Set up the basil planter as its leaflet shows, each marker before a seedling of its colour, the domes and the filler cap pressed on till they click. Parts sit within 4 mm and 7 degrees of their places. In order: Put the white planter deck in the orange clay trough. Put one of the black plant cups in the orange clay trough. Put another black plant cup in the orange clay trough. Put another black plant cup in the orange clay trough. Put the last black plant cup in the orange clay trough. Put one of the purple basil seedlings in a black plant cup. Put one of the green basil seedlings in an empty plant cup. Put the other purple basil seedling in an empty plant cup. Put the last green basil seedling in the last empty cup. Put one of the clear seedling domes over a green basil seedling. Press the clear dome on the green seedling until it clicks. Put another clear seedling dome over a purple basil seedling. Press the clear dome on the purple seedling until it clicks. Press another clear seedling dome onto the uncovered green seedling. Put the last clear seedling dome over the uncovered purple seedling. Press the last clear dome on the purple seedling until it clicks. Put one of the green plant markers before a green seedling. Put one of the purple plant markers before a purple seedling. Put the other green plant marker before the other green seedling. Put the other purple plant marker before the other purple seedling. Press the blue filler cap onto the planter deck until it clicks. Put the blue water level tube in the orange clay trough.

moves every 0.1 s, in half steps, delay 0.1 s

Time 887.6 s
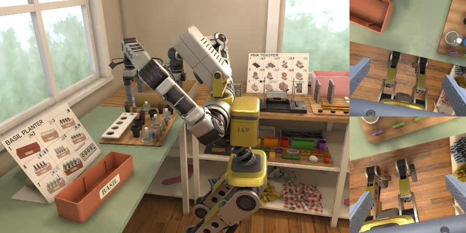C522 R498628625500600500527500596110e555569669 L452605568500600500527500596110e479564503

hold
R500494500 L500494500
R500480500e500482500 L500480500e500482500
R500464500e500464500 L500464500e500464500
R500456500e500456500 L502456500e500456500
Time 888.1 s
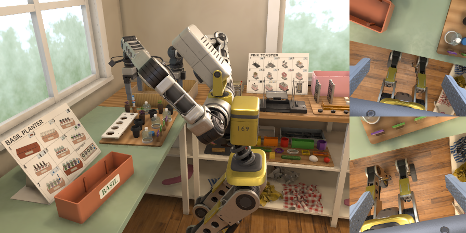C522 R498625625500600500527500596110e555568669 L452602568500600500527500596110e479563503

R500456500e500458500 L500456500e500458500
R500464500e500460500 L500464500e500460500
R500480500e500472502 L500480500e498472498
hold
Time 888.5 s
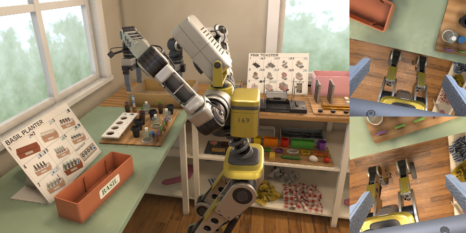C522 R498616625500600500527500596110e555559669 L452593568500600500527500596110e479554503

hold
hold
hold
R502498502
R503500513
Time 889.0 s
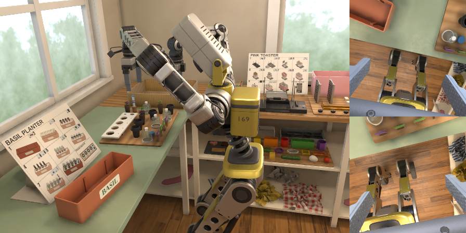C522 R498616625500600500527500596110e555557669 L452593568500600500527500596110e479552503

R508500530
R516500559
R523500581
R524500593
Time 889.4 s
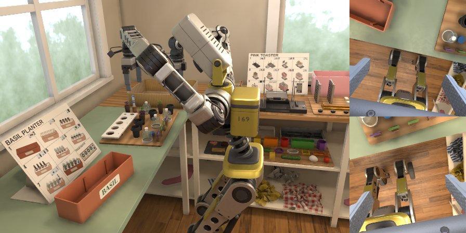C522 R500616631500600500527500596110e559562673 L452593568500600500527500596110e479552503

R526500598
R526500596
R523500589
R518500567
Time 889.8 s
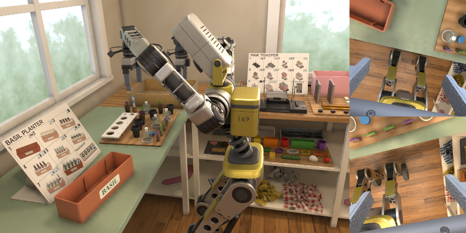C522 R506616652500600499527501596110e569579683 L452593568500600500527500596110e479552503

R511500543
R505500522
hold
hold
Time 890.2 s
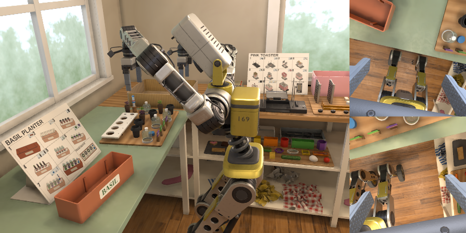C522 R508616662500600499527501596110e571588686 L452593568500600500527500596110e479552503

hold
B500500498
B500500492
B500500483
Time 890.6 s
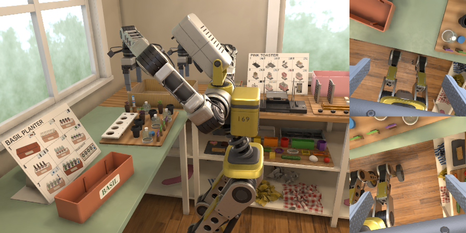C522 R509616662500600500527500596110e572588685 L452593568500600500527500596110e479552503

B500500474
R502500500 B500500466
L500500502 B500500458
B500500451
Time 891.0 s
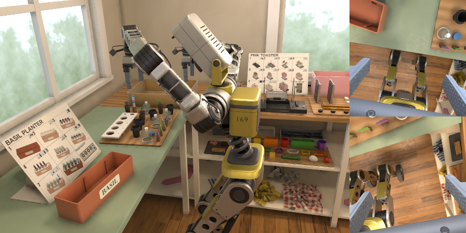C522 R516616665500600500534500594110e581588684 L453593576500600500534500594110e475552508

B500500444
R502500500 L502500500 B500500438
B500500432
B500500427
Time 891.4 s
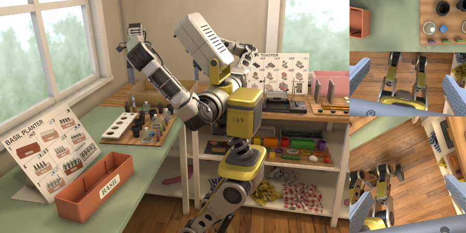C522 R535616670500600500549500587110e601588677 L457593592500600500549500587110e468552522

B500500424
B500500421
B500500419
B500500418
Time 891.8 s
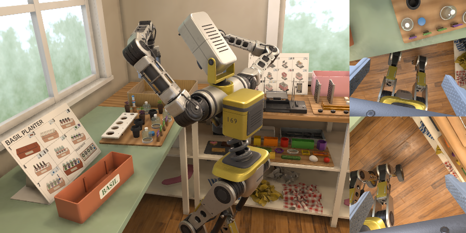C522 R561616671500600500568500574110e627588663 L468593613500600500568500574110e461552543

B500500418
B500500420
B500500422
B500500425
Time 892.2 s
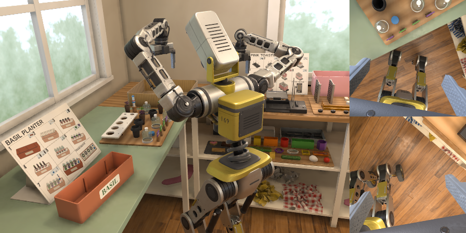C522 R588616666500600500584500555110e650588642 L484593632500600500584500555110e460552566

B500500428
B500500433
B500500439
B500500445
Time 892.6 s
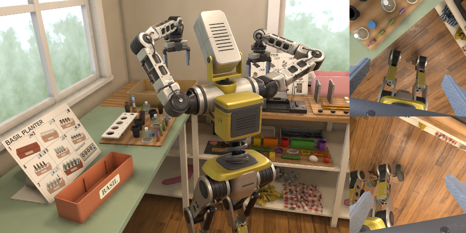C522 R610616656500600500594500535110e666588619 L501593646500600500594500535110e464552586

B500500452
B500500459
B500500468
R500500502 B500500476
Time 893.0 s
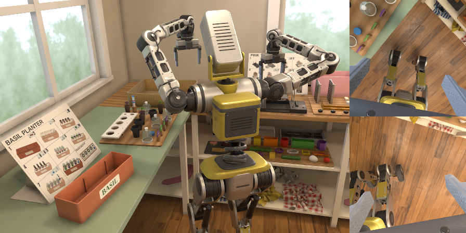C522 R624616646500600500598500521110e674588601 L515593653500600500598500521110e469552599

L498500500 B500500485
R498500502 B501500493
B509500499
B523500501
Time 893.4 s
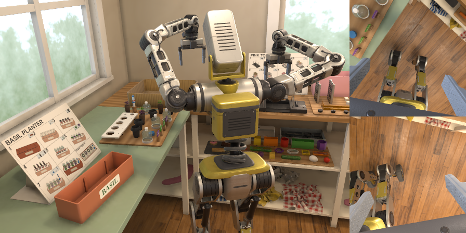C522 R628616642500600500599500516110e675588595 L519593654500600500599500516110e471552603

L499502506 B537500501
B543500500
B539500500
B526500500
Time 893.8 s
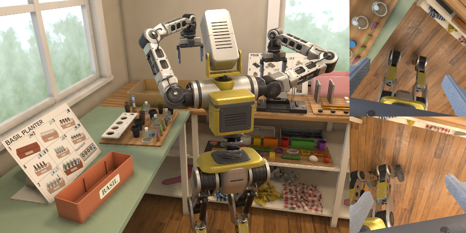C522 R626616656500600500599500516110e673588609 L517593668500600500599500516110e468552616

B509500503
B499500512
B497500528
L498500500 B499500544
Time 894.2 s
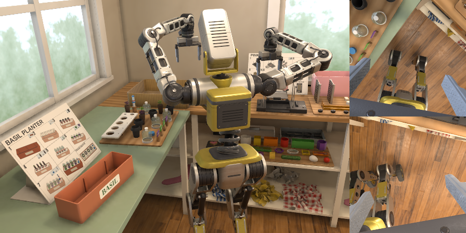C522 R624616664500600500599500517110e672588617 L515593674500600500598500517110e467552622

R497500503 L495502503 B500500557
R498500502 B500500564
B500500568
B501500566
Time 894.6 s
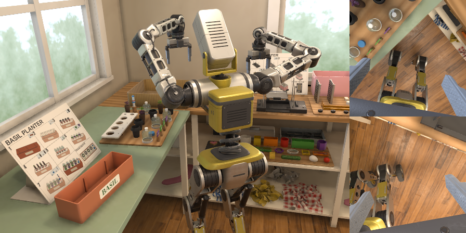C522 R611616673500600500595500530110e664587636 L502593668500600500595500530110e461552607

L500500500 B501500561
B500500551
B500500537
B500500520
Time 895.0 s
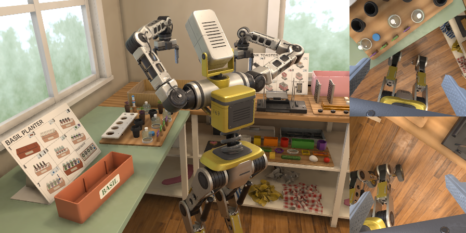C522 R590616684500600500587500549110e651587656 L484593656500600500587500550110e457552591

R502500500 L502500502
L503500503
R502500498
L500500500
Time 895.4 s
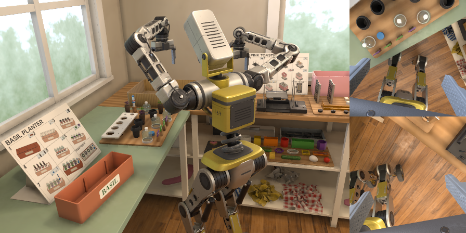C522 R587616685500600500585500553110e649588659 L482593654500600500585500553110e457552588

hold
hold
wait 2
L503502503500498498500
L511504506502494492500
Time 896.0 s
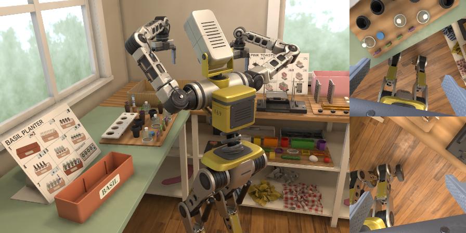C522 R587616685500600500585500552110e649588659 L482593654500600500585500553110e457552588

L520504511505490487500
L528506514506488481500
L535506518508482475500
L542504522507476469500
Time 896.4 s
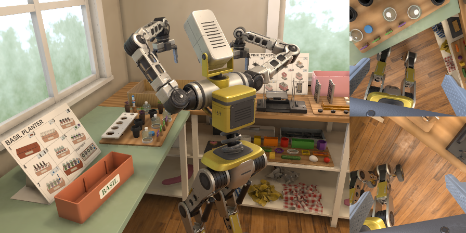C522 R587616685500600500585500552110e649588659 L487595657512599504580488559110e456554588

L550500525506472462500
L558494527504468456500
L563488530501462449500
L564478535496456444500
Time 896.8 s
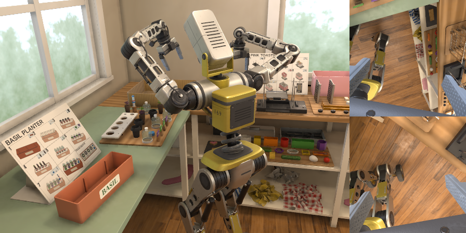C522 R587616685500600500585500552110e649588659 L498594662538591513557465574110e452557589

L561466538491452437500
L557454539485450429500
L546442541478446423500
L535432547469444417500
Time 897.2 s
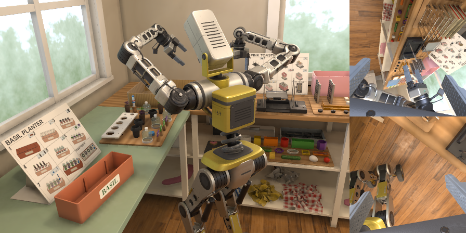C522 R587616685500600500585500552110e649588659 L511586670571566526506458590110e447562590

L517424551463444410500
L496422556454444404500
L473422559446444400500
L449428563441448395500e468546497
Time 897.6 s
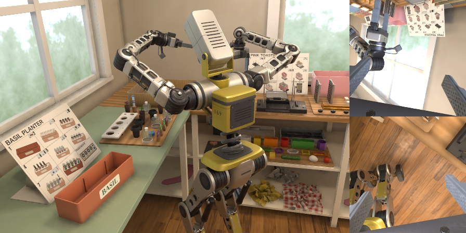C522 R587616685500600500585500552110e649588659 L514569682586522547451504587110e441569590

L425440563436452390500e468550497
L399460566434454383500e471548494
L384482562432456381500e472546490
L373510556431458378500
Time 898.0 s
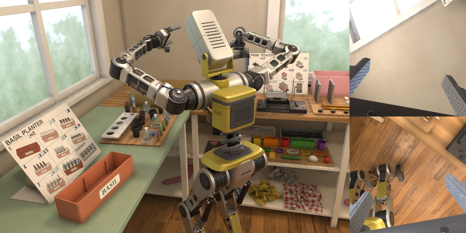C522 R587616685500600500585500552110e649588659 L496558696566487574464581547110e435578589

L364538548433460377500
L363566537435460375500e478548489
L365592526437458376500
L371612510439454378500
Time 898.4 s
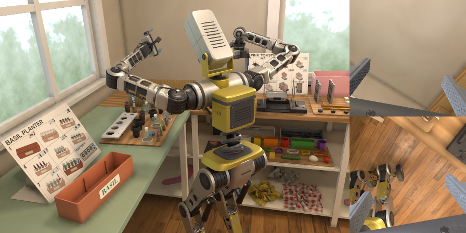C522 R587616685500600500585500552110e649588659 L467569705525489596545589499110e430588587

L376628497441450387500e487530485
L378636485445444398500e492518490
L383636472446438410500e495510493
L393632458446436420500
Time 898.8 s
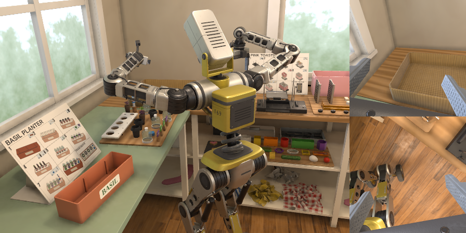C522 R587616685500600500585500553110e649588659 L440597704490527596597525503110e426595584

L405620446450436432500
L422608436452436440500
L439596425452438446500e504492509
L456582421455444451500
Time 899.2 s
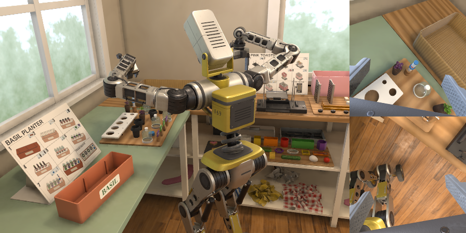C522 R587616685500600500585500553110e649588659 L422620694475564572590488542110e426597584

L471566420458448456500
L482556422460452460500
L492544426463456465500
L499534432468462470500e503492507
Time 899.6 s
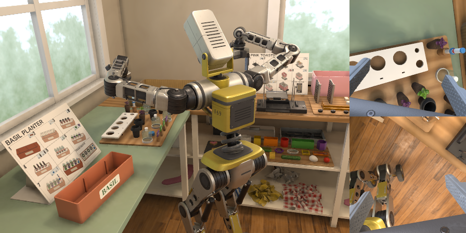C522 R587616685500600500585500552110e649588659 L415635677480590537560481578110e427597585

L503524439471466475500
L505514448474472480500
L508510457477476483500
L506506464483480486500
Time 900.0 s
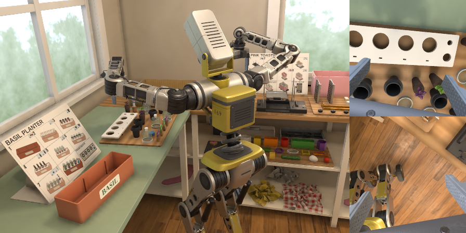C522 R587616685500600500585500552110e649588659 L415641663492599512534491594110e427596586

L504504474486486489500
L502502482491492494500
L504500491495496497500
hold
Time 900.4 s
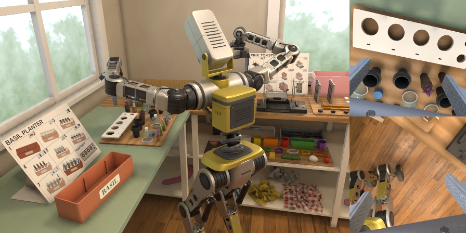C522 R587616685500600500585500552110e649588659 L416642657499600500522500597110e427596586

hold
L498502502500500500491
L493512503
L487524503500500500477
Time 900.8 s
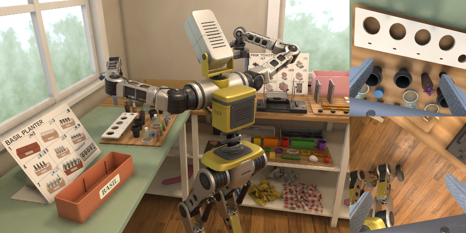C522 R587616685500600500585500552110e649588659 L416642657500600500522500598100e427596586

L476546505
L468566505500498500486
L468580505e499532504
L474588505502500500497e499532506
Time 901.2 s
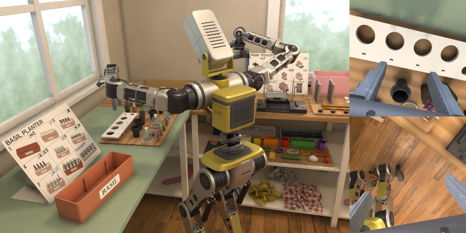C522 R587616685500600500585500553110e649588659 L411653658500600500521500598063e427601588

L485590505e500532508
L491590502
L496576501
L500560500
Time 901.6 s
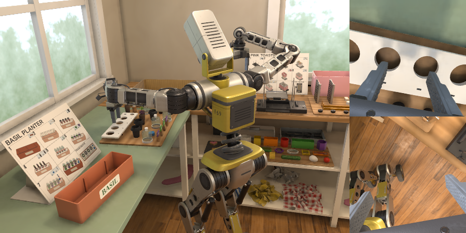C522 R587616685500600500585500552110e649588659 L408673659500600500521500598060e427608590

L500542500
L500530500
L500516500
L500506500
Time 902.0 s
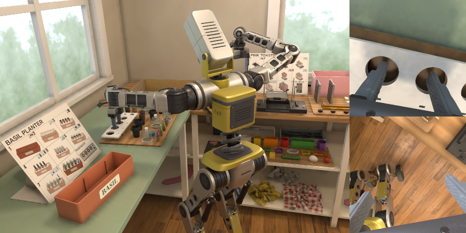C522 R587616685500600500585500552110e649588659 L408681659500600500521500598060e427613590

hold
hold
L500498500500500500460
L500498500500500500460
L500500500500500500460
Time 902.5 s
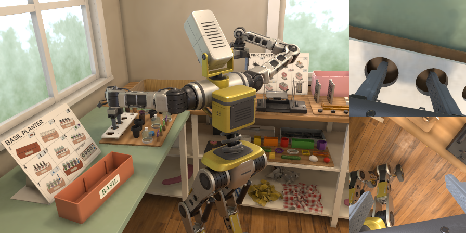C522 R587616685500600500585500553110e649588659 L408682659500600500521500598059e427614590

L500500500500500500472
hold
hold
L500498500
L500484500
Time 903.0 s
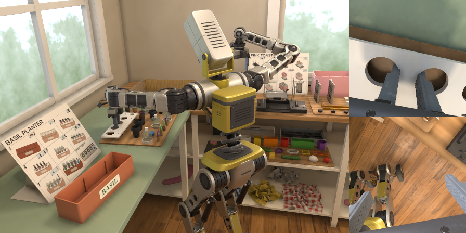C522 R587616685500600500585500552110e649588659 L408681659500600500521500598024e427614590

L500462498
L501432486
L501414467498500500500
L501420439498502500500e480462432
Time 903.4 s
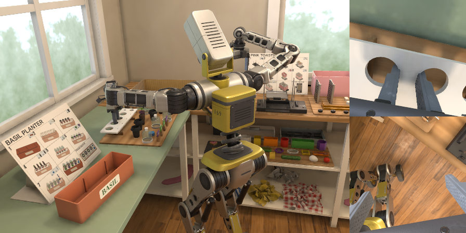C522 R587616685500600500585500552110e649588659 L408671656500600500521500598024e426610588

L501440414500504498500e478470405
L500462398500504498500e482480394
L502478390498504498500
L504486388498504500500
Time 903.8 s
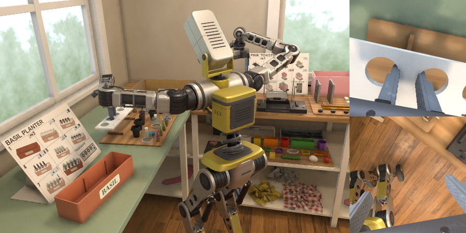C522 R587616685500600500585500552110e649588659 L408660637500600500524500597024e422604570

L502492388500504500500
L502498388500506498500
L502500388498506498500
L502502388498504500500
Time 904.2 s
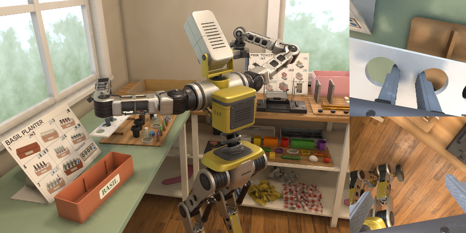C522 R587616685500600500585500552110e649588659 L408658613500600500528500596024e423606545

L500502387498504500500
L500500387500504498500
L502500388500504498500
L502500388498504500500
